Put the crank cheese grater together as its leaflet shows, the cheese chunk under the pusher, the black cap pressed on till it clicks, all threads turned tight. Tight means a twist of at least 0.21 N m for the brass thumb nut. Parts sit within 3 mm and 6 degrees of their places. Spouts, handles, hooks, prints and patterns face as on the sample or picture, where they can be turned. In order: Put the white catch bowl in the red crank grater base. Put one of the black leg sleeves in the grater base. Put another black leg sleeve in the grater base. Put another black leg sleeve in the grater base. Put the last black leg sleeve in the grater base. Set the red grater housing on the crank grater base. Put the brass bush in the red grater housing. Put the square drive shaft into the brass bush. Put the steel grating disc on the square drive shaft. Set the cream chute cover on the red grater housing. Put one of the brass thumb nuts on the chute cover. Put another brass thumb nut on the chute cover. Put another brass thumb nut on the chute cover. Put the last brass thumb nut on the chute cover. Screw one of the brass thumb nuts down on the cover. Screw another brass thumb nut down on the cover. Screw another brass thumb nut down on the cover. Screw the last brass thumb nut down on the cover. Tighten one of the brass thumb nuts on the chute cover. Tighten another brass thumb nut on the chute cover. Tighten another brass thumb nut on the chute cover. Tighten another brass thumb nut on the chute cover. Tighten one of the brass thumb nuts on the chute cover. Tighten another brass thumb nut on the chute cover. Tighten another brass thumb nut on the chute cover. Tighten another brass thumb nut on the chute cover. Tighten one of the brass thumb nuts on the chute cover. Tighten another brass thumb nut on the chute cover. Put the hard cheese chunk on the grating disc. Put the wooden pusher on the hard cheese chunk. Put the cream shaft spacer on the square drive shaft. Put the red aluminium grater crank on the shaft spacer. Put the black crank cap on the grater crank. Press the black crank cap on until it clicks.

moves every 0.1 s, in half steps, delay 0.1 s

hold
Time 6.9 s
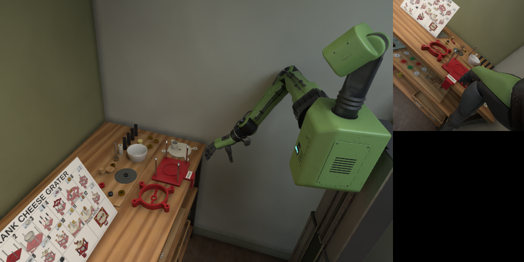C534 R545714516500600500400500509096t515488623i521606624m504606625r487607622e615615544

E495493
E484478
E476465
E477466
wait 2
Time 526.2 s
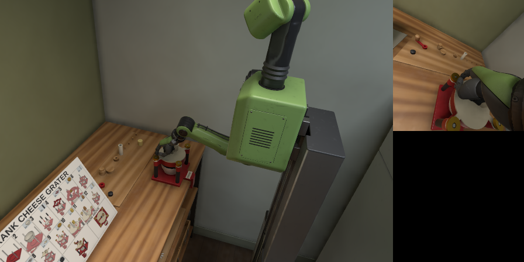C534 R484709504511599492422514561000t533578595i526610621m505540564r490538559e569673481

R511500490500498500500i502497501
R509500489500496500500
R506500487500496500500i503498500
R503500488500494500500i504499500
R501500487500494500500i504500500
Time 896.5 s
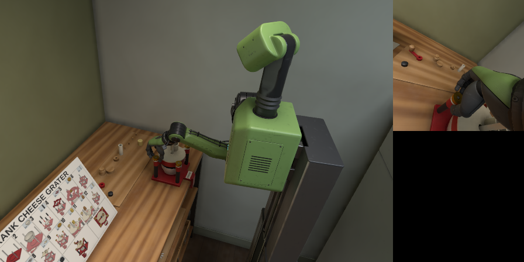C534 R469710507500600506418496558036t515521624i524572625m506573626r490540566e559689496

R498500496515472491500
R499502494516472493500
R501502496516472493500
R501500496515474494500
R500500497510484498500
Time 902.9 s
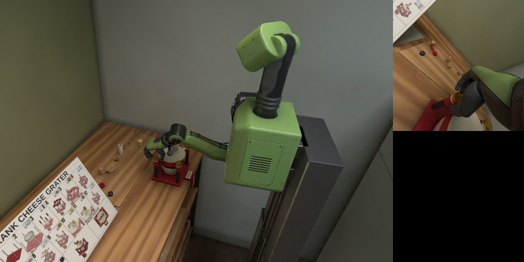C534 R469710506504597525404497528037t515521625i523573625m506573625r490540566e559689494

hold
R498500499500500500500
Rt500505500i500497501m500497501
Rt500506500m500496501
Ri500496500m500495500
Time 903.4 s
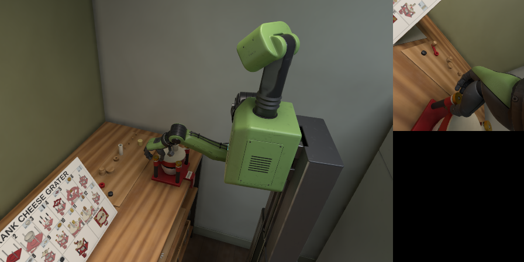C534 R469710506504597526404497526032t515524625i523571626m506570626r490540566e559690493

Rt500505500i500494500m500494500
Rt499500500i500494500m500494500
Rt500499500i500494500m500494500
R500500500499502502500i500494499m500500499
R500500500493512502500i500496500
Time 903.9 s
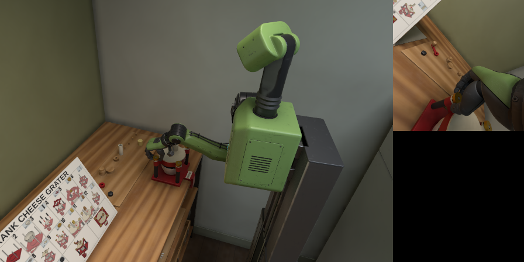C534 R469710506504597525404496527025t515524625i523564626m506565626r490540566e559690494

R500500503486522504500t501514496i500495498m500493497r500500499
R500500503484528507500t502523494i499490497m499487496r500500497
R502498504484530507500t501520494m499488496
R502498504484530507500t502522493i498490496m499488495r500500497
R502498504485528509500t503522493i498489496m500486495r500500497
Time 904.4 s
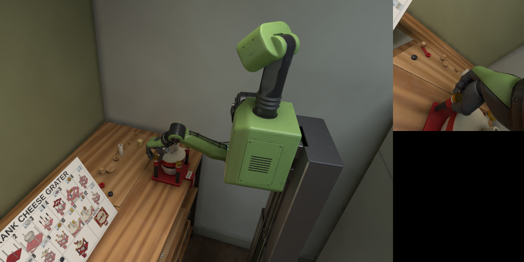C534 R469710506503599511413497550020t514528624i524561625m506565625r490540563e558689495

R502498504485528511500t504525491i498489496m500485494r500500497
R503498505485528511500t505528489i498488495m499484493r500500497
R503498505484528513500t506530489m498483493r500501497
R503498505484528513500
R505498504484528516500t508530489i497489496m499482492r500501498
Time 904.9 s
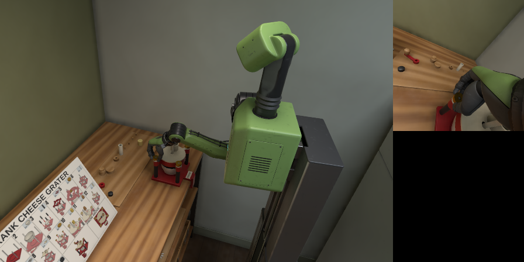C534 R468710506493600497429497570019t511528624i524559624m506565626r490541558e560688497

R506498505486526517500
R506498505485524519500t511530489r500501498
R507500504486522517500
R507500504491516511500
R506500505t513530488i498490496m499480491r500501500
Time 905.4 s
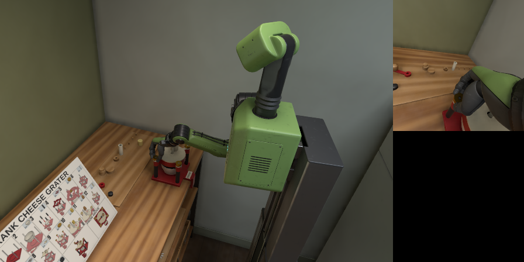C534 R468710506477597488444497583019t510529624i524559624m507566626r490542556e565687499

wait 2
Rt507516496i498495498m498489496
Rt499500500i499500500m499500500r500499500
Rt499498500i500501500m499501500
Rt500497500i500502500m499502500
R503500503500500500500t501497500i500503500m500503500
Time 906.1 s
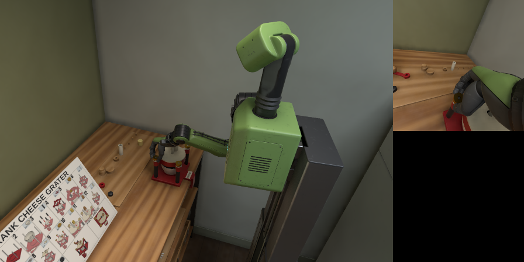C534 R469710507477597488445497583023t509527624i524561625m508568626r490542556e565687499

Rt502493500i500509500m500507500r500499502
Rt503493500i500513500m499507499r500499505
Rt503495500i499512500m499504499r500499506
Rt503498500i499505500r500499506
Rr500499505
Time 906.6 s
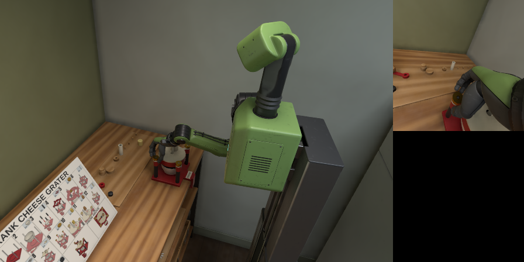C534 R469710507477597488445497583042t513519624i524576625m507575625r490541562e565687499

hold
Rt501500500
Rr500500501
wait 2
R498500499506492492500t500502500i500499500m500499500
R497500497513482485500t501511499i499495500m499495499r500500498
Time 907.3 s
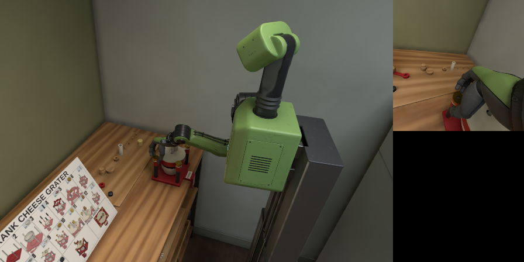C534 R469710507479597489443497582041t515519624i524575625m507575625r490540566e565687499

R495500496515476481500t500503500i500499500m500498500r500501500
R495500496515474481500t501511498i499494499m500494499r500501498
R497500497516474484500t500496501i500501501m500501501r500500501
R498498499514474486500i500501501
R500500497516474487500t499494501
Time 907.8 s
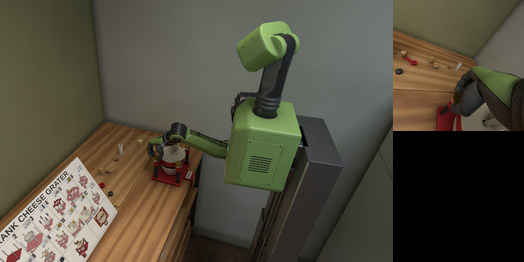C534 R469710507495600500425496566034t516523624i523572626m506572625r490540566e559688496

R498502496515472489500m500501500
R498500496515472489500t500499500
R498500496516472490500
R498500496515472491500
R501502496516472493500
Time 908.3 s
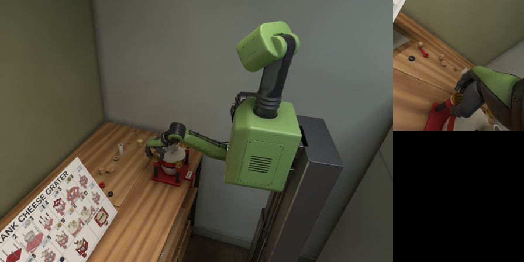C534 R469710506504599515410497544037t515520624i523573626m506573625r490540566e558689495

R501500496516472493500
R501500496515474494500
R500500497510484498500
hold
hold
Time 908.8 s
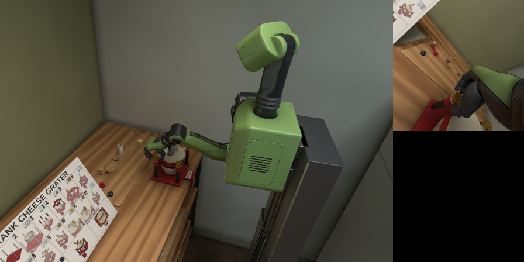C534 R469710506504597526404497527037t515520624i523573626m506573625r490540566e559690494

R500500500500500500500t500505500i500494500m500496500
Rt500506500i500493500m500495500
Ri500493499m500495500
Rt500505500i500493499m500495500
Rt500499500i500494500m500495500
Rt500499500i501500500m500495500
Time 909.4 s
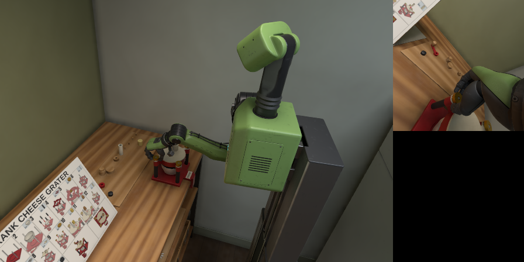C534 R469710506504597526404497527026t515525625i523565625m506567625r490540566e559690494

R500500500493512502500t500508498i500497499m500498499
R502500501486524504500t502521494i499492497m500494497r500500498
R500500503484528507500t503530490i498487495m499489494r500500497
R500498503484528507500t503527491m499487495
R499498504484528507500t502521494i498490497m500489496r500500497
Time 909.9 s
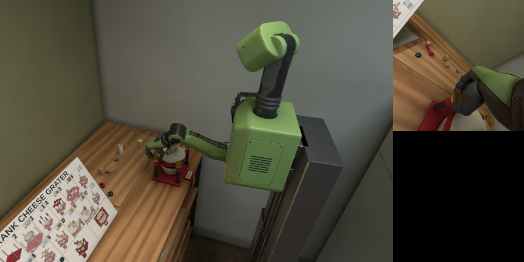C534 R469710506503599516409496542020t515529624i524562625m506565625r490540564e558689494

R499498504485528509500t503523492i498489496m500487495r500500497
R501498506485528511500t504527490i498488496m499486494
R503498505485528511500t506530488i498487495m499485493r500500497
R503498505484528513500i497488496
R503498505484528513500r500501497
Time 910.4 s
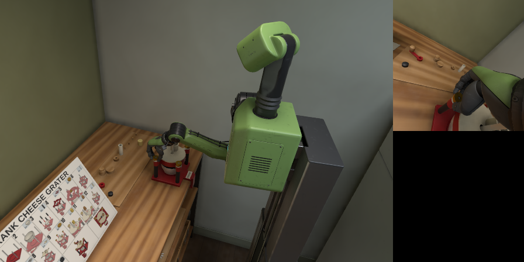C534 R469710506497600501423497564019t512529624i525560624m507566625r490540559e559688496

R503498505484528516500t508529489
R505498507486526517500
R508500506485526519500t510529488m498483493r500501499
R508500506486524517500
R506500505491514511500t512529489r499501499
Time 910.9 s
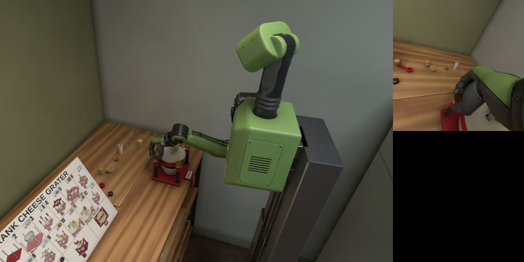C534 R469710506482598491439496579019t510529624i523560625m507566625r490541557e563687498

R506500505496506505500
hold
Rt514529488m499481492r500501500
Rt511523493i498492497m499486495
Rt503508498i499497499m499495498r501500500
Rt499499500i500501500m499501500r500499500
Rt500498500i500502500m500502500
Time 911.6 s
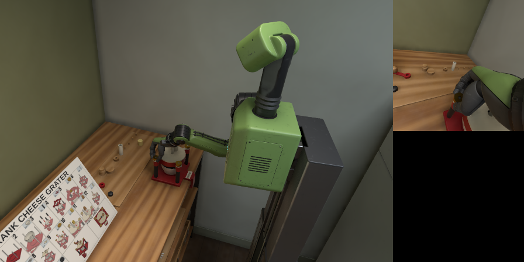C534 R469710506476596488444497583021t510529624i524560625m507568625r490543556e565687499

Rt500497500i500503500m500503500
Rt500497500i500503500m500504500
Rt502491500i500512500m500508500r500499504
Rt503493501i500513500m500504500r500499505
Rt504495501i499509500r500499505
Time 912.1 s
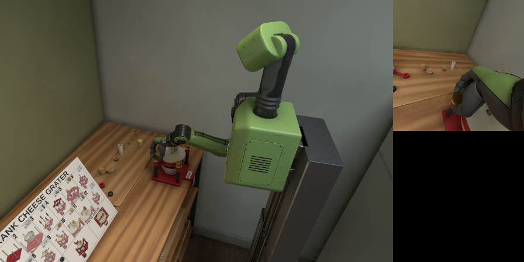C534 R469710507477596488445497583037t511521624i524571625m507575626r490541558e566687499

Rt503499500i500502500r500499506
hold
Ri500498500
Ri500499500r500500502
hold
hold
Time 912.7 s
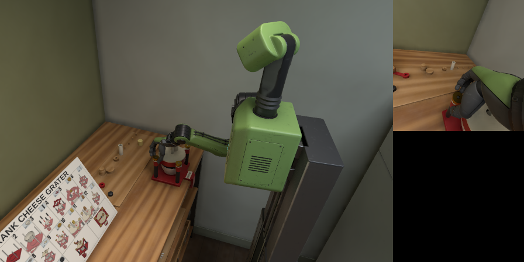C534 R469710507477596488445497583041t515519624i524575625m507575625r490540566e566687499

R497500500506490492500t500502500i500498500m499498500
R496498499513482485500t501509499i499495499m499495499r500500498
R495498496515476481500t500503500i500498500m500498500r501500500
R495500496515474481500t501509499i500495500m500495499r500500498
R497502497514474483500t500497500i500501500m500501500r500500501
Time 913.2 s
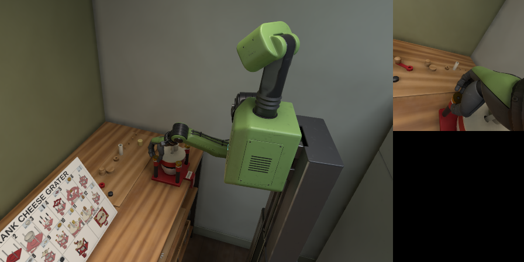C534 R469710507490599496432496573032t515525624i524571625m506571625r490540565e561688497

R497500497514474486500
R500500497516474487500t499494501i500503500
R500500497515472489500t500497500
R498500496515472489500t500499500
R498500496516472490500
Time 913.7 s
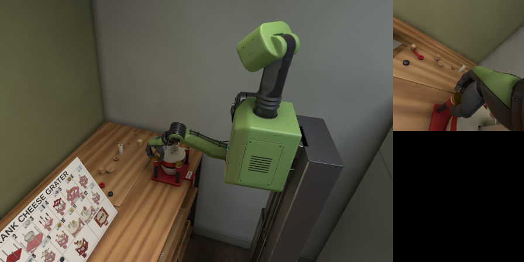C534 R469710507501600509415497553037t515520624i524573625m506573625r490540566e558689495

R499500494515472491500
R501502496516472493500
R501502496516472493500
R501500496515474494500
R500500497510484498500
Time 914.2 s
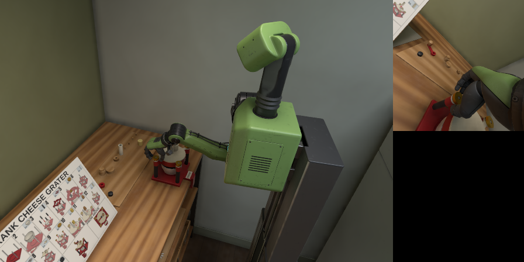C534 R469710506504597524404497529037t515521624i524573625m506573625r490540566e559690494

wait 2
R500500500500500500500
Rt500503500i500496500m500496500
Rt500504500
Ri500495500m500496500
Rt500503500i500496500m500496500
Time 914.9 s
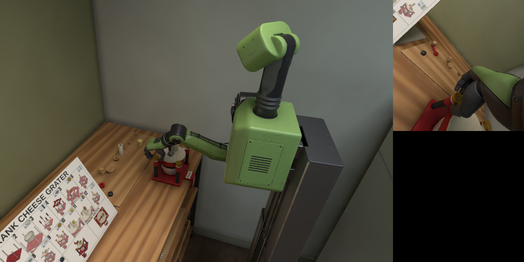C534 R469710506504597526404497527032t515523624i524570625m506570625r490540566e559690494

Rt500503500i500496500m500496500
Ri500496500m500496500
Rt500499500i500495500m500498500
R500500500493512502500t500499500i501500500m501500500
R499500502486524504500t501511498i499496499m500495498r500500499
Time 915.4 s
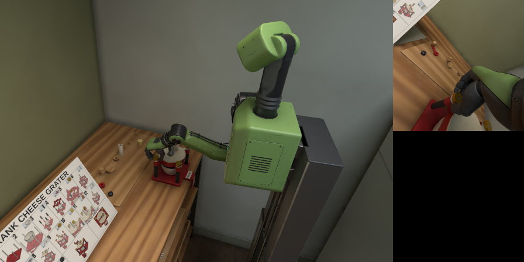C534 R469710506504597526404497527025t515525624i524564626m506566625r490540566e559690494

R500500503485528506500t502523494i498490497m500489496r500500497
R500498503484528507500t503530490i498486495m499485494
R500498503485528509500t502521494i499490497m499489496r500500497
R501498506484528510500t502518494i499492497r500500497
R501498506484528510500t503519493i498492497
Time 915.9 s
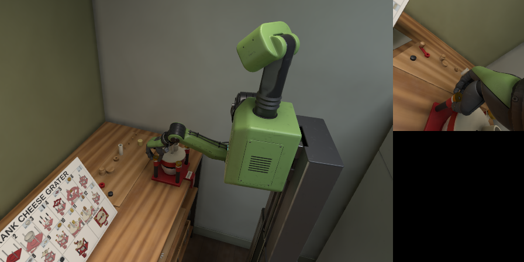C534 R469710506502600510414497551020t514528624i524561625m506565625r490540563e558689495

R502498504485528511500t504523492i498491497m500487495r500500497
R503498505484528513500t505526490i498490496m499486494r500501497
R503498505486528514500t506527490i498490496m499485494
R505498504486528514500t507527490r500501497
R506498505484526516500t508527490r500501498
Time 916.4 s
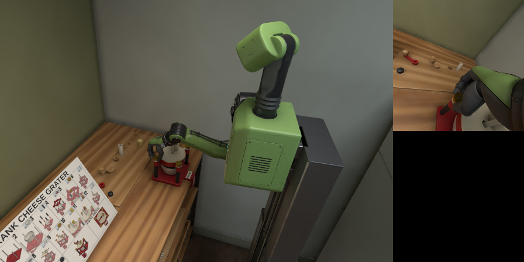C534 R469710506491600496430496572019t511529623i524560624m506565625r490541558e561688497

R506500505485526519500
R506500505485522519500t510527490m499484493r500501499
R506500505491514511500
hold
Rt512527490m498482492
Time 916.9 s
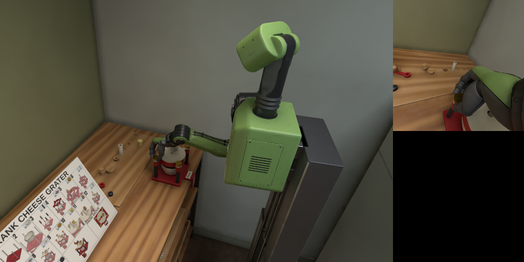C534 R469710506477597488444497583019t510529623i524560624m507567625r490543556e565687499

R505500504500502500500
Rt510521494i498494498m499486495
Rt503507498i499498499m500495498
Rt500499500i500501500m501501500
Rt500498500i500502500m500502500
Rt500497500i500503500m500503500
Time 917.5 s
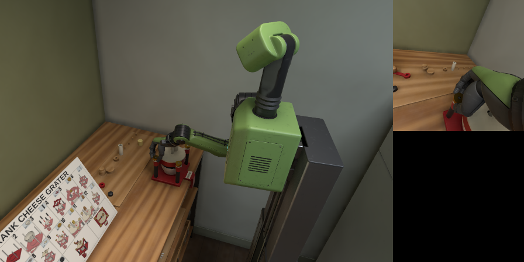C534 R469710507477596488444497583023t510527623i524562624m507568626r490543556e565687499

Rt500497500i500503500m500504500
Rt502492500i500510500m500506500r500498504
Rt504494501i499512501r500497506
Ri500509501r500498508
Rt503499501i500503501m499501500
